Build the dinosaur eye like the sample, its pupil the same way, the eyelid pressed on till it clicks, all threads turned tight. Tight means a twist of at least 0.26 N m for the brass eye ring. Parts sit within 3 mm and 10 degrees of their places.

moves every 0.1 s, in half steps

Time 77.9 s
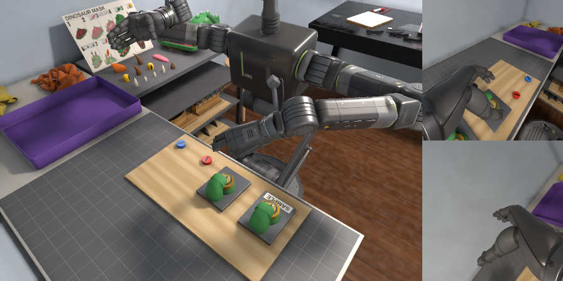C542 R444576441496510401400501504096t515488623i521606624m504606625r487607622l472604602e425605540 L511635397482582555595500531075t515499624i524408626m507409626r490460566l479461560e620601389

hold
hold
hold
hold
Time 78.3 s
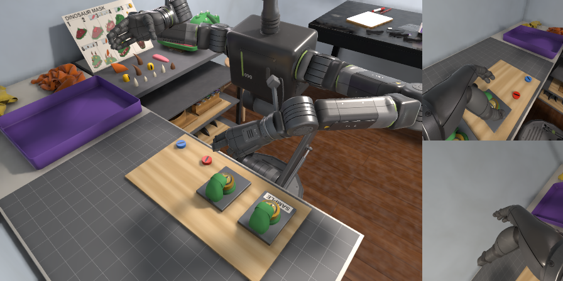C542 R444576441496510401400501504096t515488623i521606624m504606625r487607622l472604602e425605540 L511635397482582555595500532075t515499624i524408626m507409626r490460566l479461560e620601389

hold
hold
hold
hold
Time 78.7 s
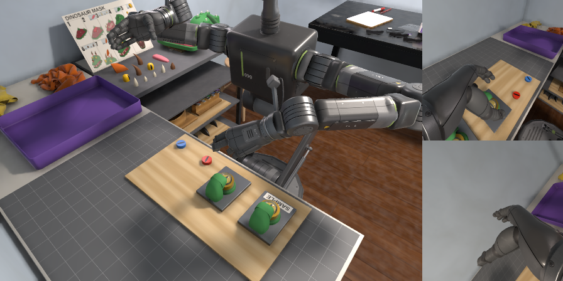C542 R444576441496510401400501504096t515488623i521606624m504606625r487607622l472604602e425605540 L511635397482582555595500531075t515499624i524408626m507409626r490460566l479461560e620601389

done
